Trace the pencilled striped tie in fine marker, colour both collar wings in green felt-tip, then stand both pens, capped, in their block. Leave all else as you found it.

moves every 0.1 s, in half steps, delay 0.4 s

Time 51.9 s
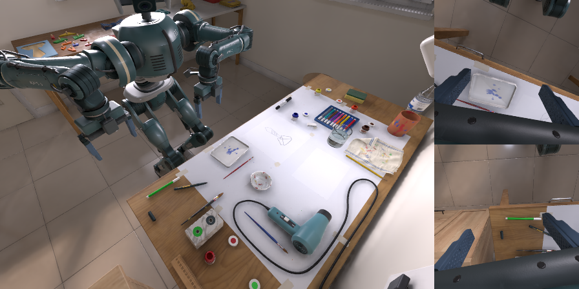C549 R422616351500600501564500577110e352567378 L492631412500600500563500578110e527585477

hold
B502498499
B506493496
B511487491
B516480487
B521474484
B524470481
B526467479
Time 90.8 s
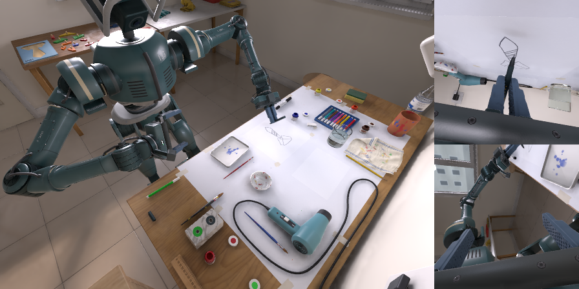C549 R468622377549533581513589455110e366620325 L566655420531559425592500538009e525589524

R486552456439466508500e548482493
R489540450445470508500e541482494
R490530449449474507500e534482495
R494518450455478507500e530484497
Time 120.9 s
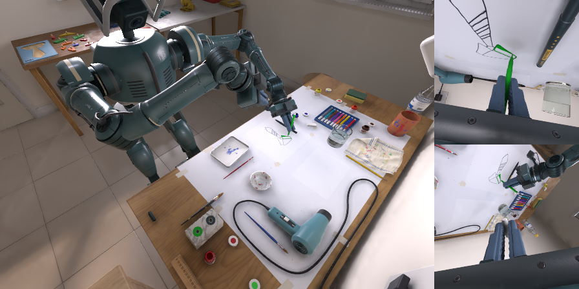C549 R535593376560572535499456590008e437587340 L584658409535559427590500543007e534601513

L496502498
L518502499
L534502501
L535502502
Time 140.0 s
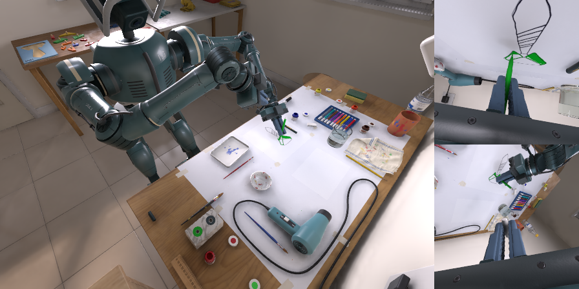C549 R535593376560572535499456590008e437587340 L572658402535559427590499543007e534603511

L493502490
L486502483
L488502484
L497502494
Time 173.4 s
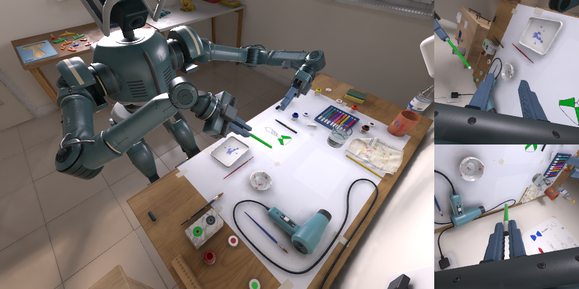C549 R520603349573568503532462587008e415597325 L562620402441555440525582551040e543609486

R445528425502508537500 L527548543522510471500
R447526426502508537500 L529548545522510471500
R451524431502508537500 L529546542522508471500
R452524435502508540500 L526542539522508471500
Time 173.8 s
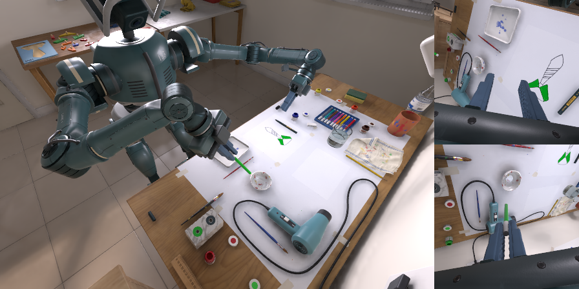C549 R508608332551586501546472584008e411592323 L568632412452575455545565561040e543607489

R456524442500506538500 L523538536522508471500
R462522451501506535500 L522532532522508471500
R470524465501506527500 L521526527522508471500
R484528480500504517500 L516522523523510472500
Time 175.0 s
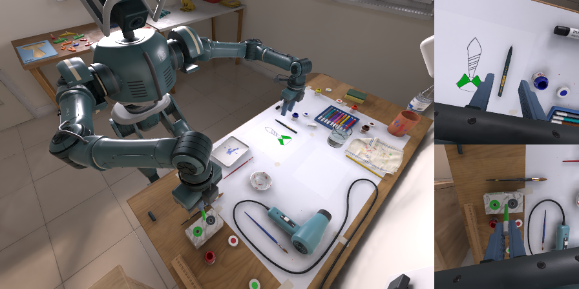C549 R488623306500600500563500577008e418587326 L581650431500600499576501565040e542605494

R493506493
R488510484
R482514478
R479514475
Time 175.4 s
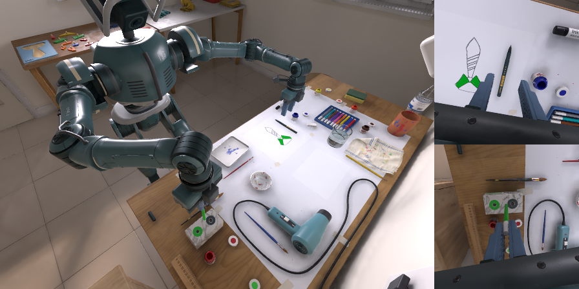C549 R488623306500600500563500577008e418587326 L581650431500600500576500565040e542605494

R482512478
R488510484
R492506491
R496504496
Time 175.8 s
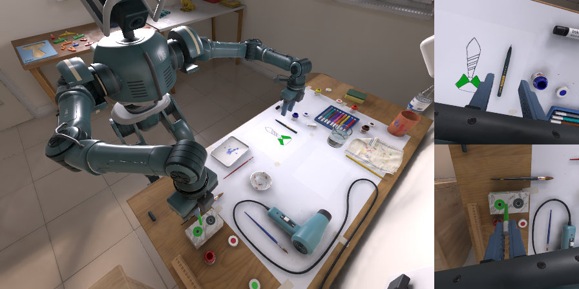C549 R485625302500600500563500577008e416588325 L581650431500600500576500565040e542605494

hold
hold
hold
hold
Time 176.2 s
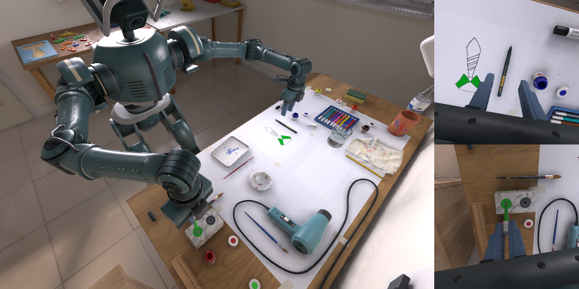C549 R483627299500600500563500577008e413589324 L581650431500600500576500565040e542605494

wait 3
R503502503
R503506503
R501510501
R501510499
R501508499
R501510499
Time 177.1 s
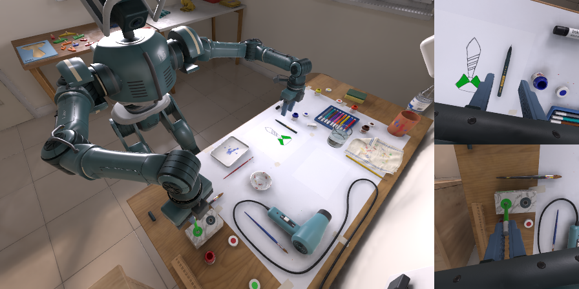C549 R483627300500600500563500577008e413589324 L581650431500600500576500565040e542605494

R501514499
R500518500
hold
hold
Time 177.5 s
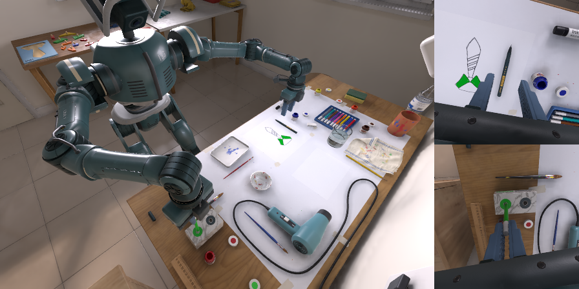C549 R483629300500600500563500577008e413590324 L581650431500600500576500565040e542605494

hold
R500504500
R499492501
R499490501
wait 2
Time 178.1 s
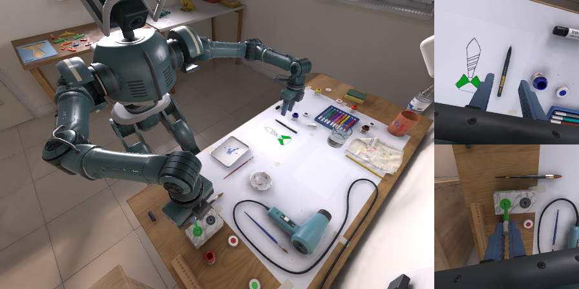C549 R483629300500600500563500577008e413590324 L580650431500600499576500565040e542605494

R500500500
hold
R499500499
R497502497
R497506497
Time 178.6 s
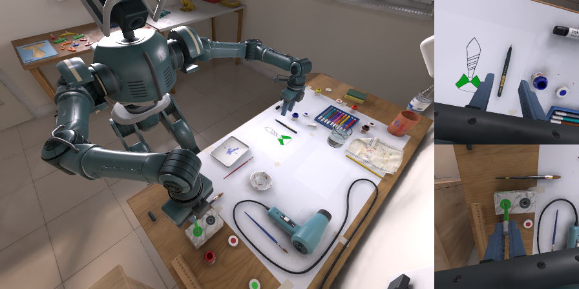C549 R483627300500600500563500577008e413589324 L581650431500600500576500565040e542605494

R500508497
R501508499
R501508499
R501510499
R500508500
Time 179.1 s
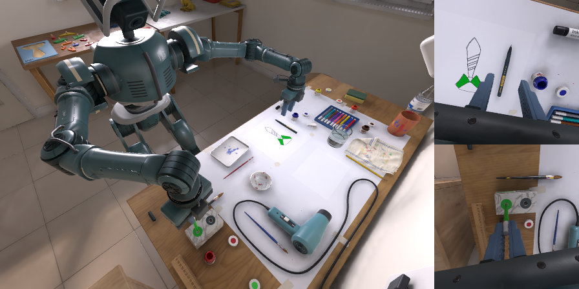C549 R482628300500600500563500577008e413589324 L581650431500600500576500565040e542605494

hold
R500502500
hold
R500500500
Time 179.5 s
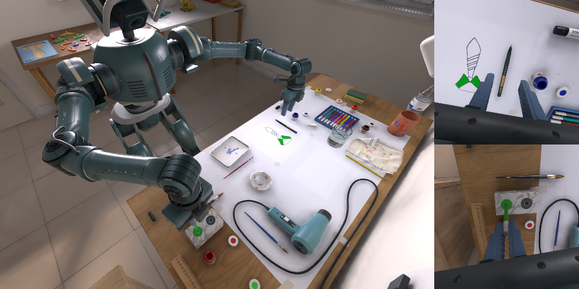C549 R483630299500600500563500577008e413590324 L581650431500600500576500565040e542605494

hold
R500500500
R500510500
R500522500
R500530500
R500530500
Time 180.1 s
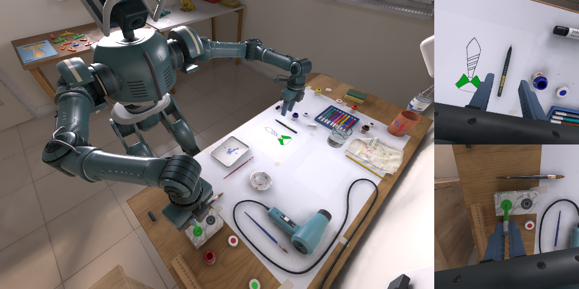C549 R483630299500600500563500577008e413590324 L581650431500600500576500565040e542605494

R500522500
R500514500
hold
hold
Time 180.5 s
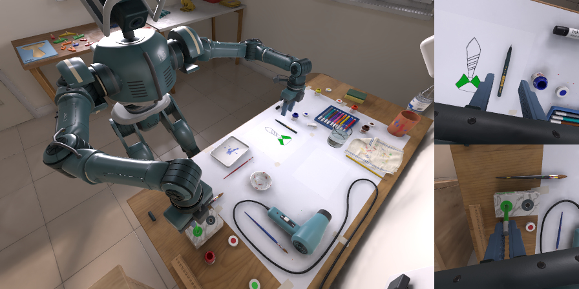C549 R483634299500600500563500577008e412592323 L581650431500600500576500565040e542605494

hold
hold
R500502500500500500520
hold
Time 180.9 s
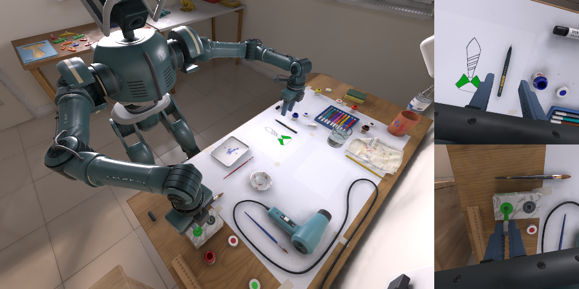C549 R483638299500600500563500578008e412594323 L581650431500600500576500565040e542605494

hold
hold
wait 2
R500492500500500500512
R500480500
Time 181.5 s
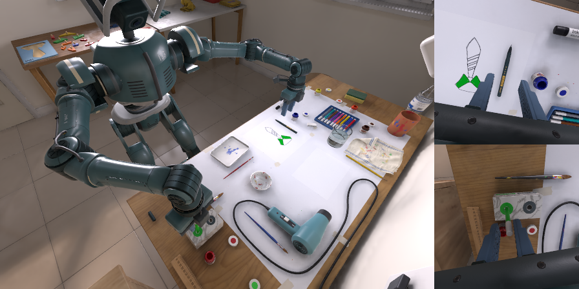C549 R483638299500600500563500578027e412594323 L581650431500600500576500565040e542605494

R497462503
R489446505
R464462515500502500500
R434506527500506500500
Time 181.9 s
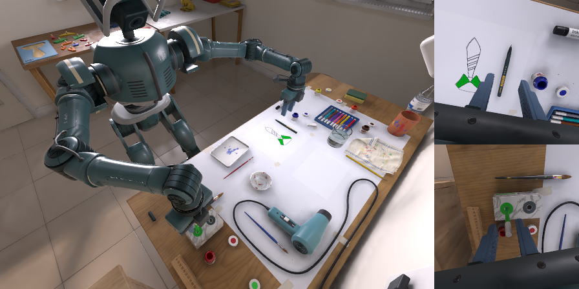C549 R483637299500600500563500578033e412594323 L581650431500600500576500565040e542605494

R414540535500510500500
R411552537500510500500
R414556537501512501500
R417558537501512501500
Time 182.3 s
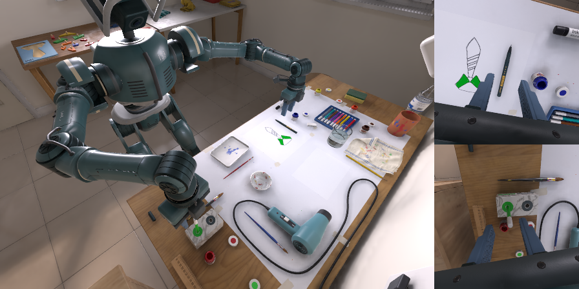C549 R479629301500600500564500577040e408590322 L581650431500600500576500565040e542605494

R426554532501512501500
R439544525501512501500
R454532519500510500500
R470522515500508500500
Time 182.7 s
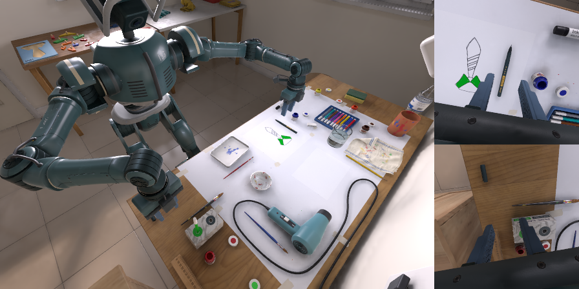C549 R461639309500600500569500572040e387598318 L581650431500600500576500565040e542605494

R483512508501506501500
hold
R499502501
hold
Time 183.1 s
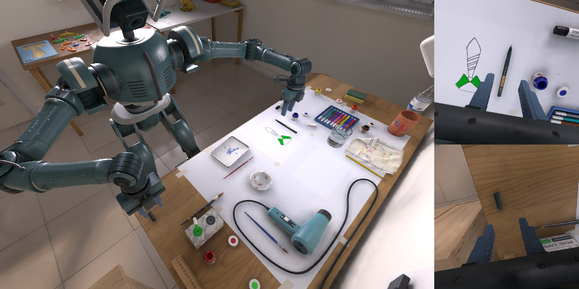C549 R447648315500600500575500566040e372602319 L581650431500600500576500565040e542605494

hold
hold
hold
R497508500500500500486 L497510500500500500486
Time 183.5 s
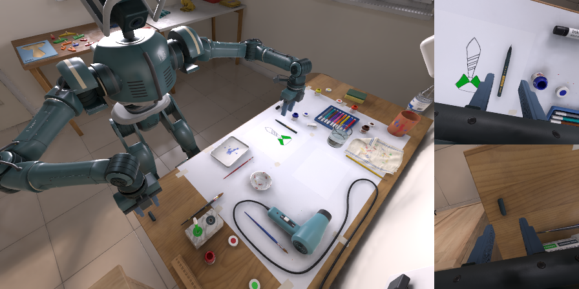C549 R445650316500600500577500564040e370602319 L581650431500600500576500565040e542605494

R493520498500498500500 L496522498
R487540495 L496540498
R486552494499496499500 L496554496
R489556497 L497556497501500501500
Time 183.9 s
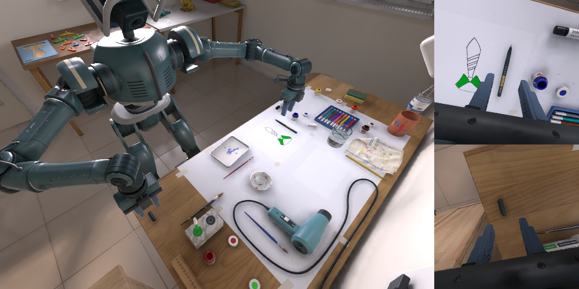C549 R445650316500600500577500564040e370602319 L581650431500600500576500565040e542605494

R496550498 L499550499
R500542500500498500500 L500544500
R500534500 L500534500e499502501
R500524500 L500522500
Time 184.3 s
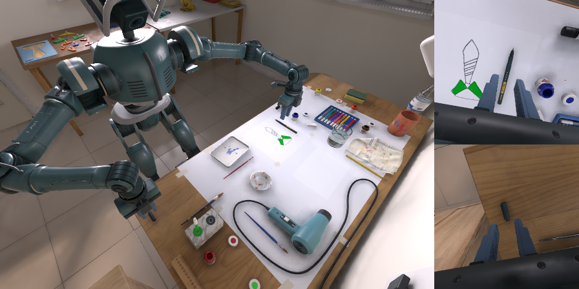C549 R442658315500600500576500565026e367605320 L580658430500600500576500565026e542607495

R500514500 L500512500
R500506500
hold
hold
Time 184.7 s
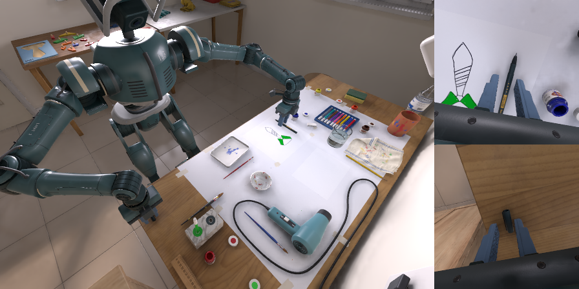C549 R442667315500600500575500567026e366608321 L579668430500600500576500565026e541610494

hold
R500502500 L500502500
R500500500500500500474 L500498500499500501490
L500498500499500501490
L500498500500500500476
hold
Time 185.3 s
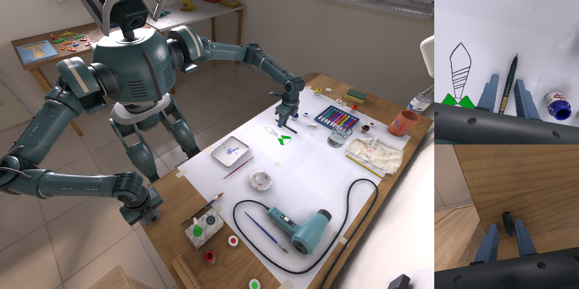C549 R442669315500600500575500567026e367609321 L580669430500600500576500565026e541610494

hold
L500500500
R500498500 L500498500
R503486503 L500486500
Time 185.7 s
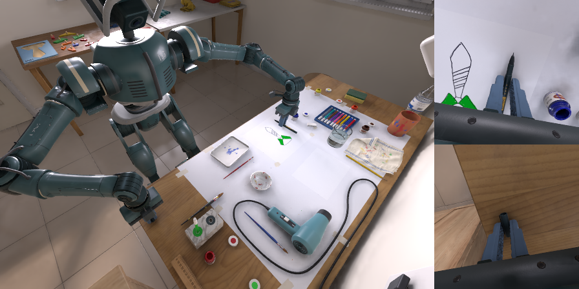C549 R442669315500600500575500567012e366609321 L580669430500600500576500565010e541609494

R507472504 L500468500
R512450510 L497444500
R517432515 L493426496501498501500
R520434512496500493500 L472430479503492509500
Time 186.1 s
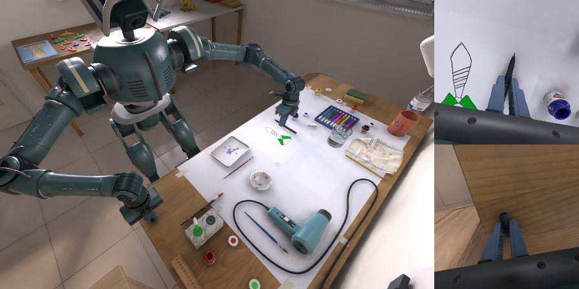C549 R442669315500600500575500567011e366609321 L580668430500600500576500565009e541609494

R522442506492498483500 L450442459507486516500
R524448502489496474500 L435456449509482521500
R527446499487496471500 L428464444511478526500e514498437
R527448499485498470500 L426472443512476527500e511488442
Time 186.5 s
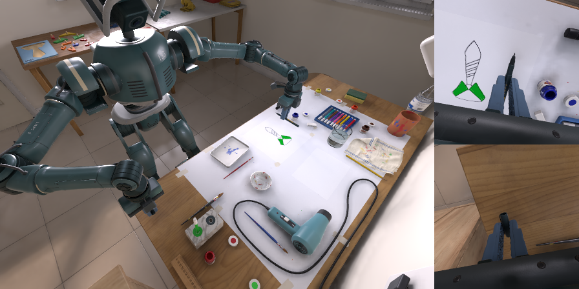C549 R444659317500600500575500567011e368606320 L579657430500600500576500565009e542607494

R527446499485498467500 L425478441512476527500e510480446
R525446501485496467500 L424482440511476529500e508476448
R525446501484496468500 L424482440509476527500e506480451
R527446499484496468500 L424484440509476527500e503486451
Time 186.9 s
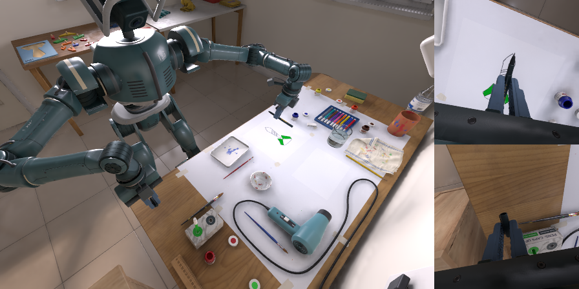C549 R450645318520598491572492569011e365602320 L564646418482598506564508577009e545607484

R527446499485496467500 L422486439509476527500e500498448
R524448499485496467500 L424486437511476526500
R524452499484496468500 L424486437512474527500
R521456499484496468500 L425488439509474527500
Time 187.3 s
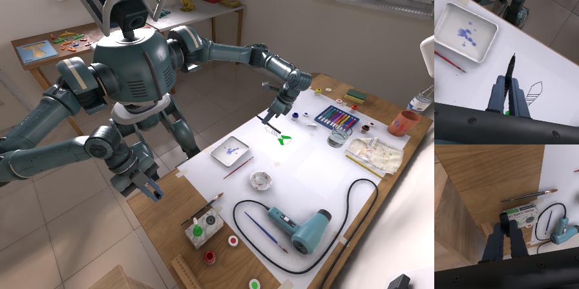C549 R455635318541590482568484571011e359600322 L549642406463593508549512586009e546602472

R520458501485498467500 L425488436509476527500
R517460500485498467500 L424488437511476529500
R516464499484496468500 L424488434509476527500
R514468500484496468500 L425488436511476526500e487514463
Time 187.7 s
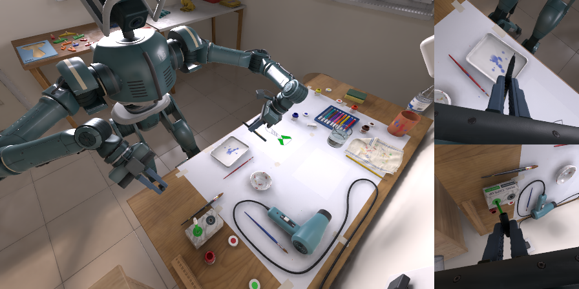C549 R462622318564572473560476576011e354600323 L530639390442581506527512596009e546603461

R511472500485496467500 L425488436511474526500e487514463
R508476500485496467500 L427488434509474527500e483526464
R507478499484496468500 L427490434509476527500e478534465
R506484500488496476500 L427492434509476527500
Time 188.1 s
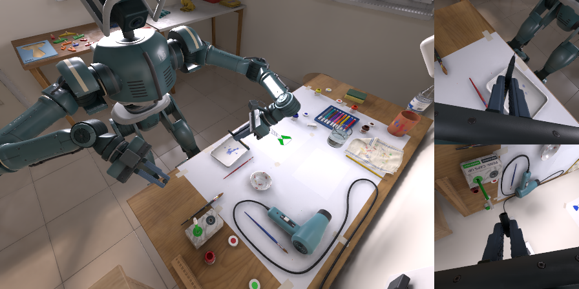C549 R466614318580551468551471581011e349600326 L514636376426567500507508599009e543608451

R504490502492498483500 L428492433509476527500
R501494501495500491500 L428492433511474529500
L430494435512474527500
L431498436511476526500
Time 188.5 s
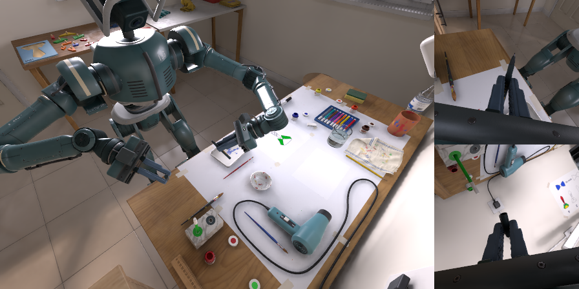C549 R468609318590527466542469585011e344603329 L498634362415552490488499599009e539613443

L432500435509476527500e470528471
L435504437509476527500
L442506442511474526500
L450502448511474526500
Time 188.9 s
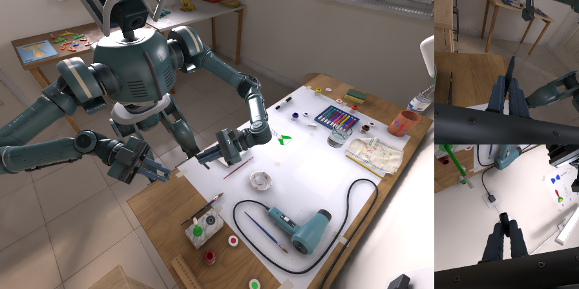C549 R468608318592521466539469587011e343604330 L482633347409535477471486595009e533619435

L460494452509478524500
L477482467507486516500
L492472477503492509500
L500474486
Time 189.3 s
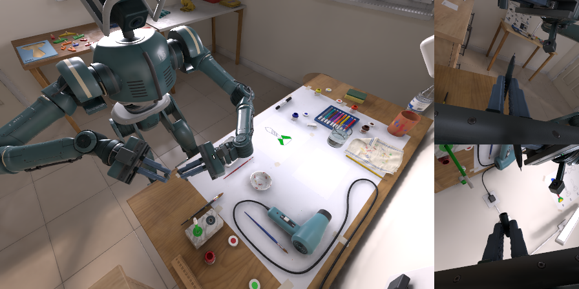C549 R468608318592521466540469587011e343604330 L468634334409519462458472586009e526626429

L500482492
L500490497
hold
hold
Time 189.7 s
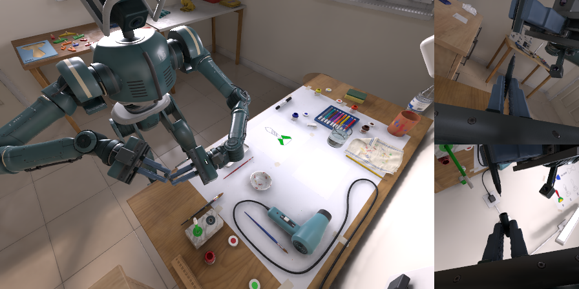C549 R468608318592521466540469587011e343604330 L464629327412511454453464581009e522629426

hold
L502496496
L503490492
L503490492
L503494494
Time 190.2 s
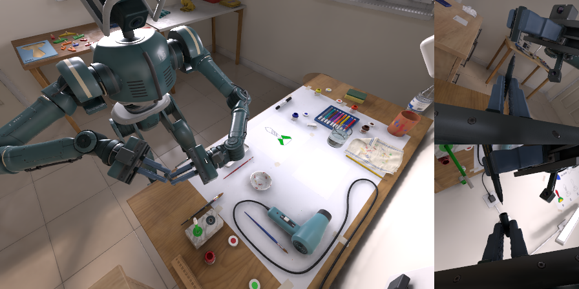C549 R468608318592521466540469587011e343604330 L464627326412511454453464581009e522628425

hold
hold
hold
L503490497503500500500
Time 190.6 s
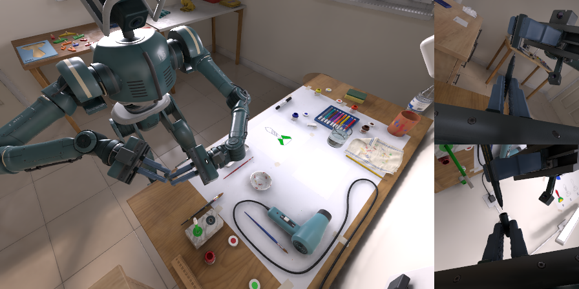C549 R468608318592521466540469587011e343604330 L465626325412511454453464581009e522627424

L503482494506500500500
L502480496513500499500
L500484497517500500500
L500488497517502500500
L500490494513502502500
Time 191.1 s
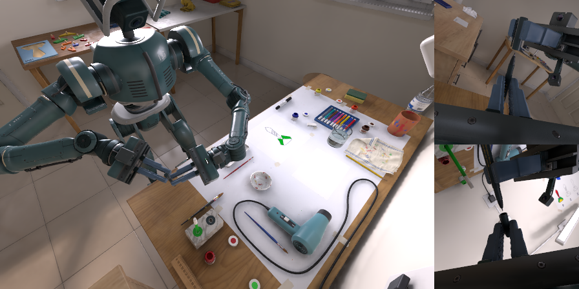C549 R468608318592521466540469587011e343604330 L465625324412511454453463581009e522626424

L500492494507500502500
L502494496
L501494499
L500494503
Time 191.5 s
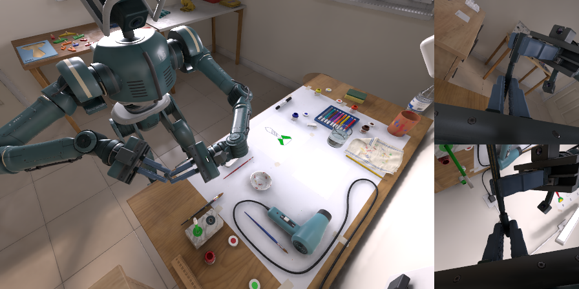C549 R468608318592521466540469587011e343604330 L465621323412516456454455576009e523621421

L498494504
L498494504e508492506
R500504500 L501496504e507492502
L503496503497500500500e503500503
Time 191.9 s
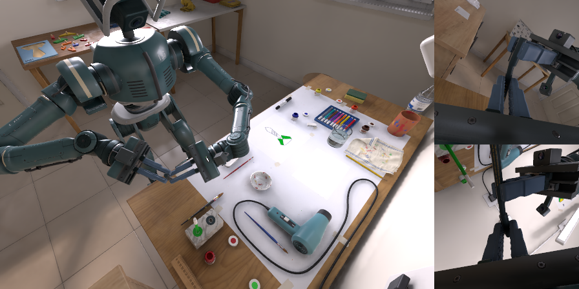C549 R468608318591521465540469587011e343604330 L466620323411517457455452575009e523619420

L503498497489500500500
L502500493480500499500
L500500492480498499500
L500498492483498500500
